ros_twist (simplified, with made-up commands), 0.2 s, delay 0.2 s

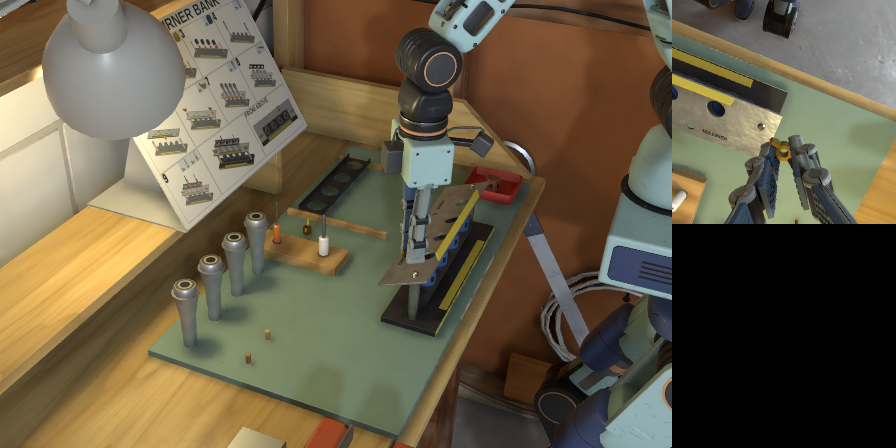R 353 236 177, 0 0 -100, -59 80 0, 14. Base. Camera 55 1199 835, 34 -78 -53, -91 -41 2

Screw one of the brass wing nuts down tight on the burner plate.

twist: {linear: {x: 0.002, y: -0.048, z: -0.024}, angular: {x: 0.03, y: 0.01, z: 0.51}}
gripper: {position: 0.000}
cmd_vel: {linear: {x: 0.000, y: 0.000}, angular: {z: 0.00}}
